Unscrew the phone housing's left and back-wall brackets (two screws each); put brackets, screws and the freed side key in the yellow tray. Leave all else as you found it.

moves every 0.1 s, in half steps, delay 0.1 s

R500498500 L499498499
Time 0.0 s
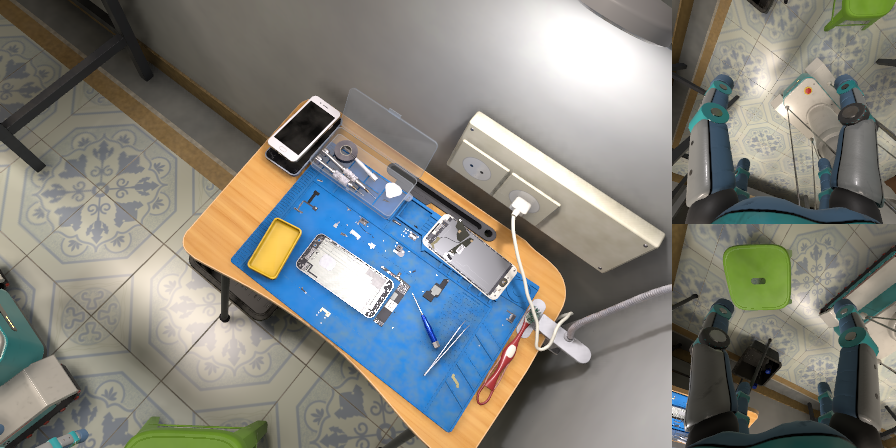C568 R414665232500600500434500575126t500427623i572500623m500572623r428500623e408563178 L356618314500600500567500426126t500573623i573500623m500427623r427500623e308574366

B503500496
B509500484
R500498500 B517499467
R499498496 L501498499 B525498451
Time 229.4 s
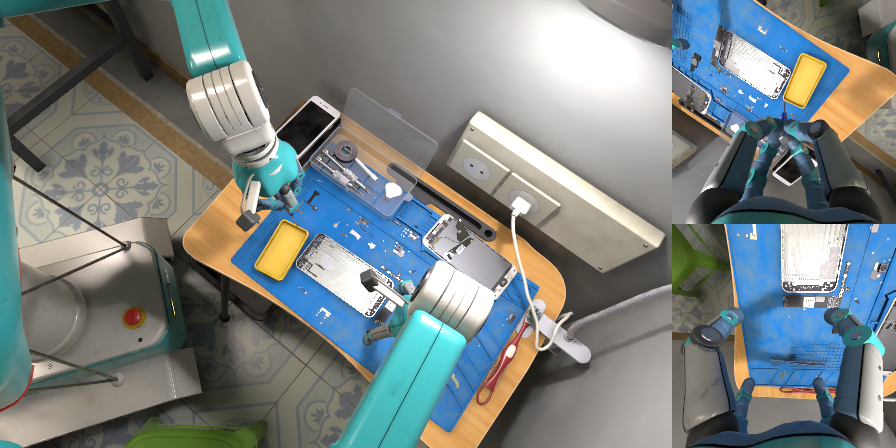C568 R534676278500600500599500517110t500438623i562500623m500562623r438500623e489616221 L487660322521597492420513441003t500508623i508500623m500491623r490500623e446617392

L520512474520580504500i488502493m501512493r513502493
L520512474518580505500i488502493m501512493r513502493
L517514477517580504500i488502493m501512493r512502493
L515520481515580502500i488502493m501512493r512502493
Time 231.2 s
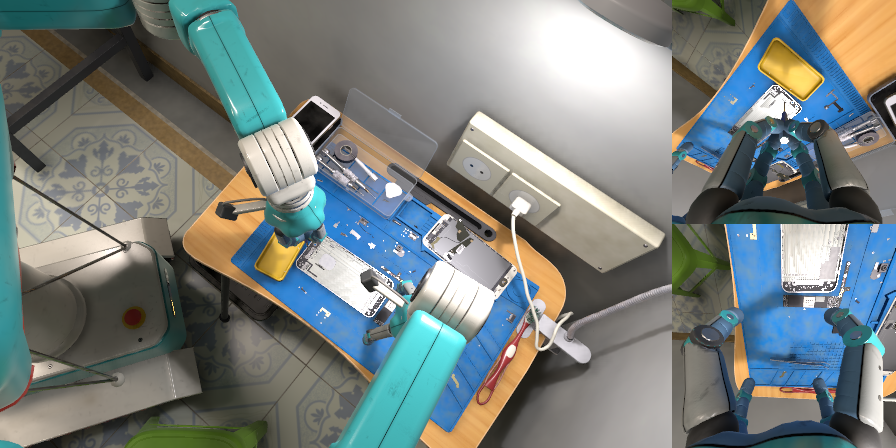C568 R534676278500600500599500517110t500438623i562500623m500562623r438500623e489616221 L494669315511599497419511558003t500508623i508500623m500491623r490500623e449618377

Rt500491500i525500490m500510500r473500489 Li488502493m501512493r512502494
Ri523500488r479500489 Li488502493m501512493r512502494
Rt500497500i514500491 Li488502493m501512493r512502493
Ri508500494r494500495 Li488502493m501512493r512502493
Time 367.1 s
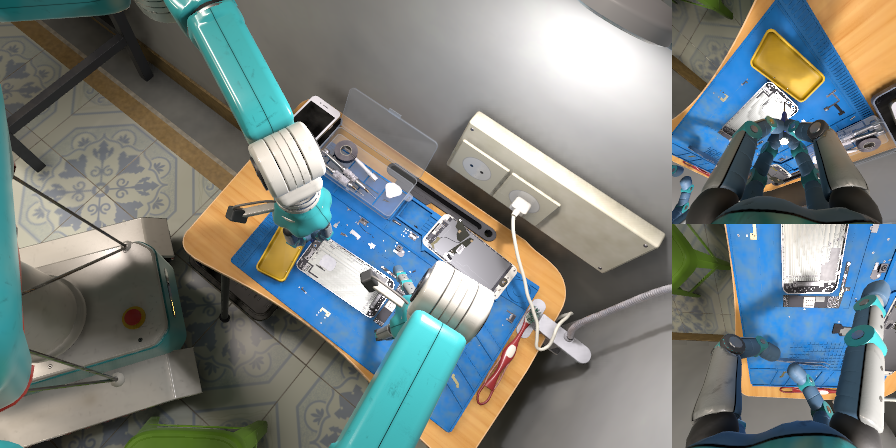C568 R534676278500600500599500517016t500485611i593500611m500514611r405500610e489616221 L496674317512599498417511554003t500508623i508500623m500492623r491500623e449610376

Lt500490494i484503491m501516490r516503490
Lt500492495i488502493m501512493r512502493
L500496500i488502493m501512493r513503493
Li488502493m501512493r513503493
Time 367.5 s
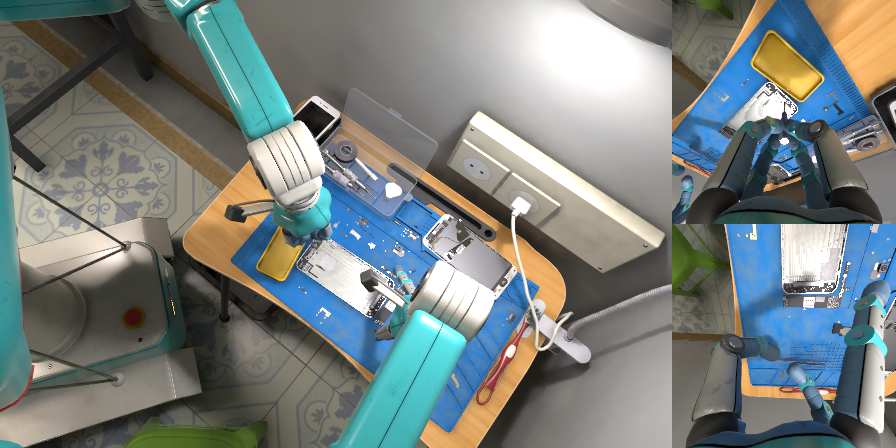C568 R534676278500600500599500517016t500485611i593500611m500514611r405500610e489616221 L496673317512599498417511554003t500508623i508500623m500492623r490500623e449610376

Lt500492496i488502493m501512493r513503493
Li488502493m501512493r513503493
Li488502493m501512493r513503493
L500498500i488503493m501512493r513503493
L500500500i488503493m501512493r513503493
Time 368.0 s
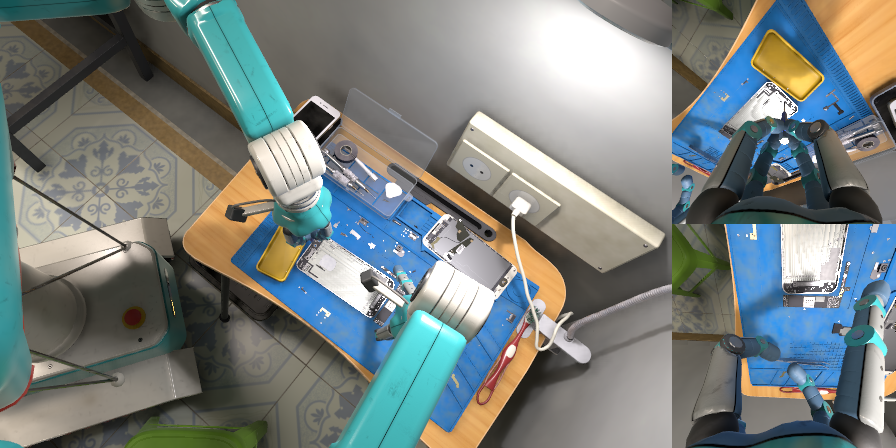C568 R534676278500600500599500517016t500485611i593500611m500514611r405500610e489616221 L496673317512599498417511554004t500509623i509500623m500491623r490500623e449610376

L500502500i488503493m501512493r513503493
L499502499i488503493m501512493r513503493
L499500499i488503493m501512493r513503493
Li488503493m501512493r513503493
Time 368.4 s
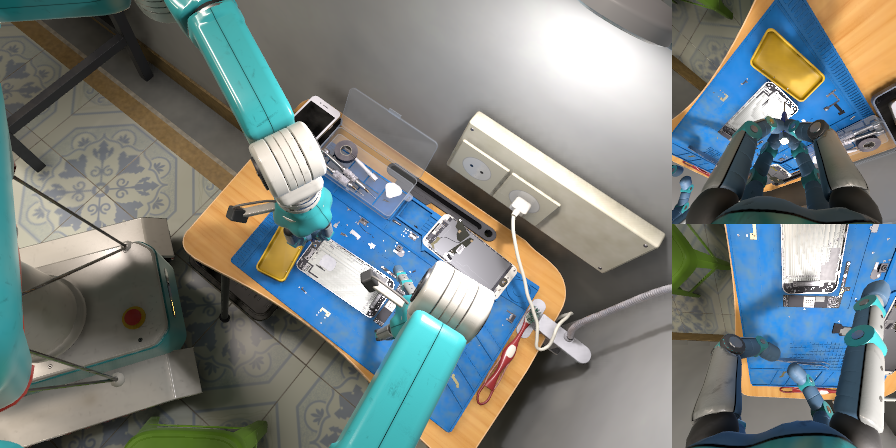C568 R534676278500600500599500517016t500485611i593500611m500514611r405500610e489616221 L496674316512599498417511554004t500509623i509500623m500492623r490500623e449610376

Li488503493m501512493r513503493
Lt500491495i486503492m501514492r515503492
Lt500490494i485503491m501516490r517503490
Lt500489493i484503490m501517489r518503489
Li484503491m501517490r517503490
L497494500i484503490m501517490r517503490
L497492500t500490494i484503490m501517490r517503490
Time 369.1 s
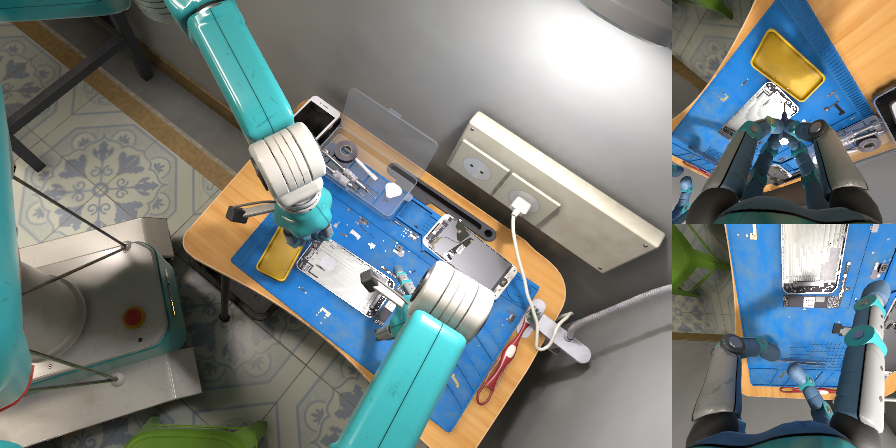C568 R534676278500600500599500517016t500485611i593500611m500514611r405500610e489616221 L496674316512599498417511554003t500508622i508500623m500492623r491500623e449610376

Lt500492495i487503492m501513492r514503492
L499496499t500493496i488503494m501512493r512503493
L500500500t500492496i488503494m501512493r512503493
L500502500i488503494m501512494r513503494
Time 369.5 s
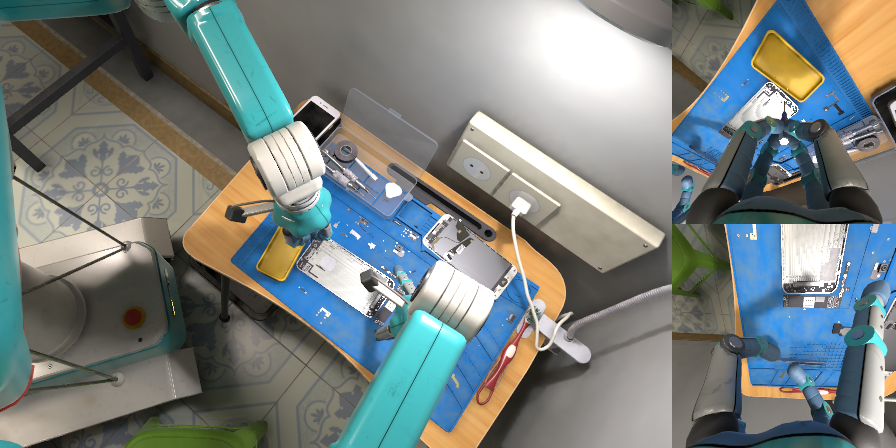C568 R534676278500600500599500517016t500485611i593500611m500514611r405500610e489616221 L496674316511599498417511554003t500509622i508500623m500492623r490500623e449610376

Li488503493m501512493r513503493
Li488503493m501512493r513503493
Li488503493m501512493r513503493
Li488503493m501512493r513503493
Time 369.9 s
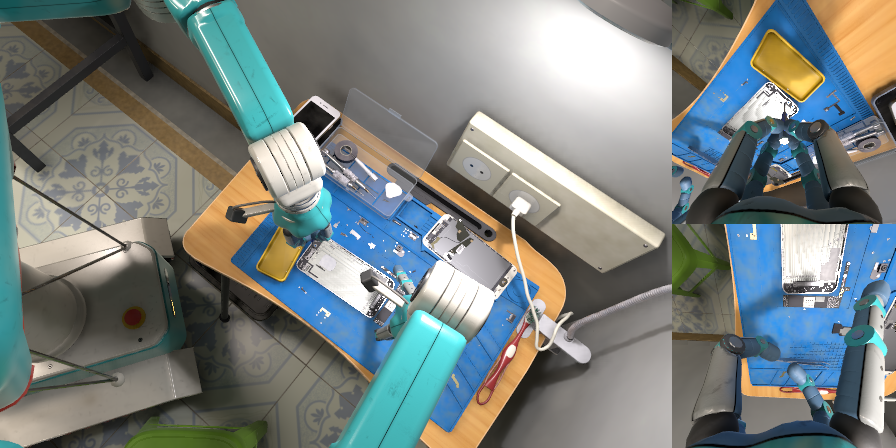C568 R534676278500600500599500517016t500485611i593500611m500514611r405500610e489616221 L496674316512599498417511554004t500509623i509500623m500491623r490500624e449610376

L499498499i488503493m501512493r513503493
Li488503493m501512493r513503493
Li488503493m501512493r513503493
Li488503493m501512493r513503493
Li488503493m501512493r513503493
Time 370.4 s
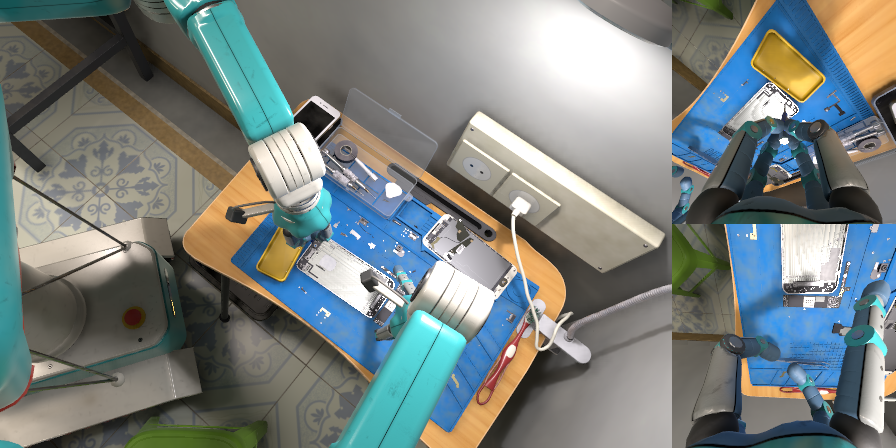C568 R534676278500600500599500517016t500485611i593500611m500514611r405500610e489616221 L496674316512599498417511554004t500509623i509500623m500491623r490500624e449610376

Li488503493m501512493r513503493
Li488503493m501512493r513503493
Li488503493m501512493r513503493
L497494500i488503493m501512493r513503493
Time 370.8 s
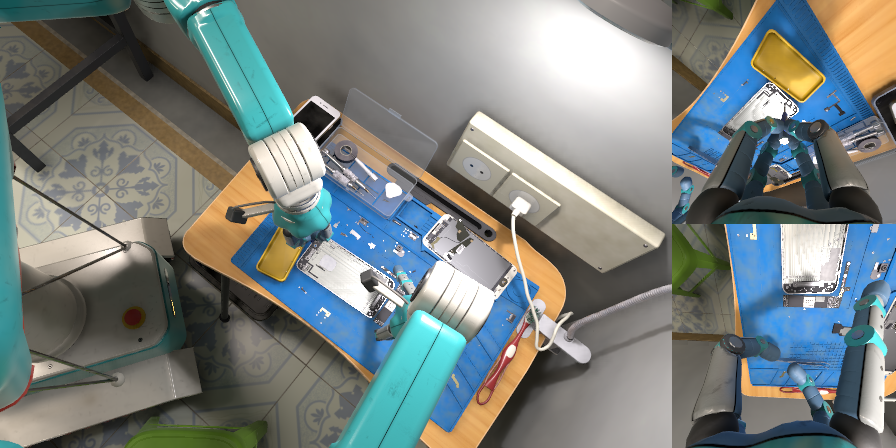C568 R534676278500600500599500517016t500485611i593500611m500514611r405500610e489616221 L496674316512599498417511554004t500509623i509500623m500491623r490500624e449610376

L497492500i488503493m501512493r513503493
Li488503493m501512493r513503493
L500496500i488503493m501512493r513503493
L500500500i488503493m501512493r513503493
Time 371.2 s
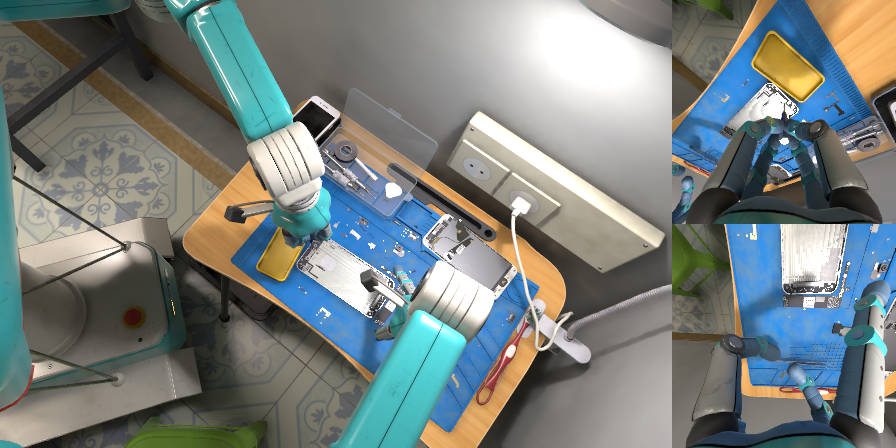C568 R534676278500600500599500517016t500485611i593500611m500514611r405500610e489616221 L496674316511599498417511554004t500509623i509500623m500491623r490500624e449610376

L500502500i488503494r513503493
Li488503494r513503493
Li488503494r513503493
Li488503493m501512493r513503493
Li487503493m501513493r514503492
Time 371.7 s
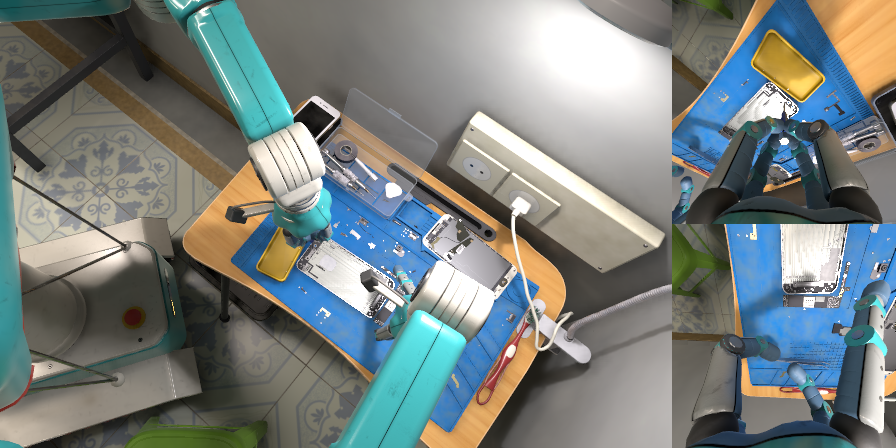C568 R534676278500600500599500517016t500485611i593500611m500514611r405500610e489616221 L496674316512599498417511554003t500509623i508500623m500492623r490500624e449610376

Lt500490494i486503491m501514491r515503491
Li484503491m501516490r517503490
Lt500489494i484503490m501517490r518503490
L499500499t500492495i488503493m501512493r513503492
L500502500499482501500t500491495i487503493m501513493r514503492
L499502501493436501500t500490494i485503491m501515491r516503490
L497500503489398502500t500489494i484503490m501517490r517503490
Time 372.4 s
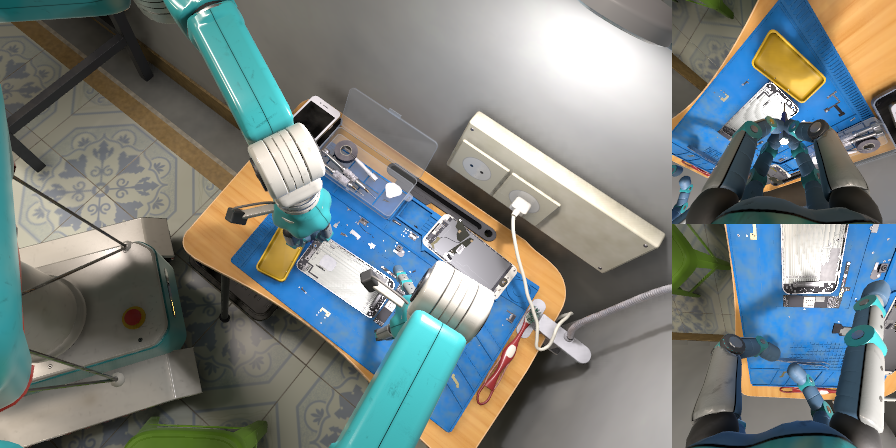C568 R534676278500600500599500517016t500485611i593500611m500514611r405500610e489616221 L496674316511599498414511550003t500508622i508500623m500492623r490500623e449610376

L496500504487382504500i484503490m501517490r517503490
L497502503487378504500i484503490m501517490r517503490
L496502501487378504500i484503491m501517490r517503490
L496500501487378504500t500490494i484503491m501517490r517503490e500492497
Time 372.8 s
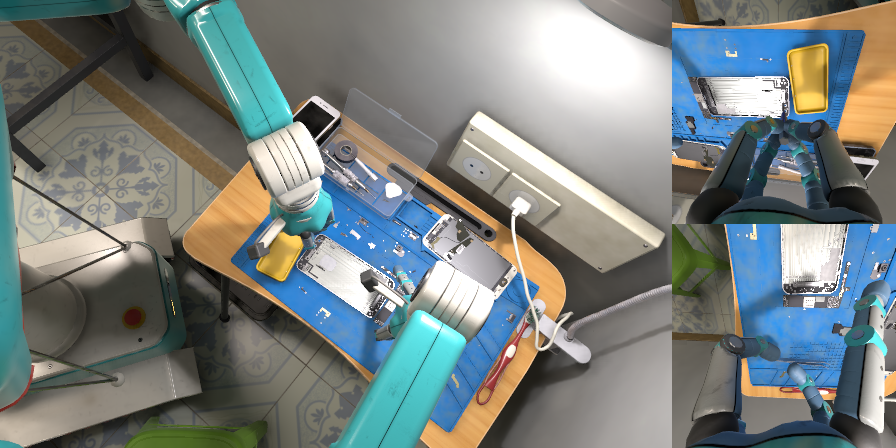C568 R534676278500600500599500517016t500485611i593500611m500514611r405500610e489616221 L495674317511599498404510472003t500508623i508500623m500492623r491500623e449610376

L496500501487378504500i484503491m501517490r517503490
L494502500487378504500t500489494i484503491m501517490r517503490
L494502500487378504500i484503491m501517490r517503490
L496500498487378504500t500490494i484503490m501517490r517503490
